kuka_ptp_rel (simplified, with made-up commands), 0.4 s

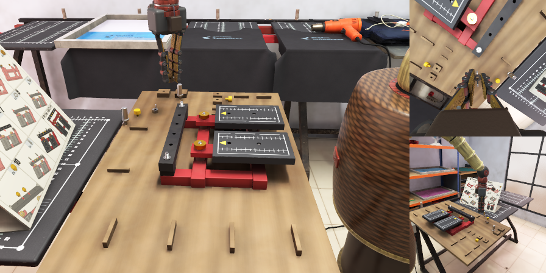R joints 12 25 30 78 0 45 -150, 656 -133 147, 1 -1 -100, 67 74 0, 16. Torso joints 261. Camera 370 729 461, 18 -85 -50, -98 -21 -1

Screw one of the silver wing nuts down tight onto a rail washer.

PTP_REL {A1 -3.17, A2 -5.21, A3 2.65, A4 6.50, A5 0.30, A6 -3.73, A7 -13.66}
GRIP(9.6)
